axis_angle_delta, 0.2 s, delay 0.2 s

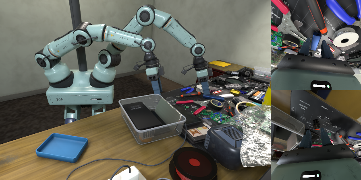R 209 416 905, 19 25 -95, -91 41 -7, 34. L 157 689 883, 16 33 -93, -90 43 0, 39. Camera 956 229 1257, -90 9 -42, 9 100 3

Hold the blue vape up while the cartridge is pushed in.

right position: 0.0 0.0 -1.2
left position: 0.0 0.0 -0.1
